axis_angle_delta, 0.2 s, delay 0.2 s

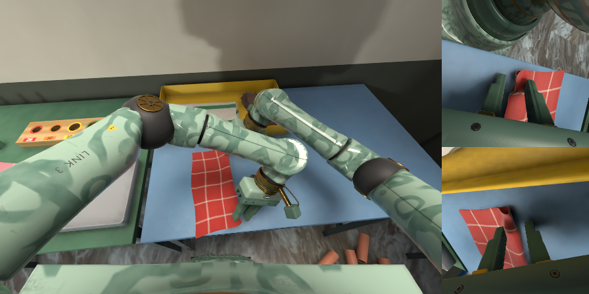R 479 -35 827, -14 47 -87, 10 -87 -48, 27. L 266 -58 824, -40 41 -82, -8 87 48, 28. Base. Camera 154 0 1321, 57 0 -82, 0 -100 0

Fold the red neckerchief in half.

right position: 0.1 -1.3 3.5; rotation: -0.54 0.28 -0.80 1.9
left position: 0.7 -0.5 3.5; rotation: -0.42 -0.39 -0.82 2.4
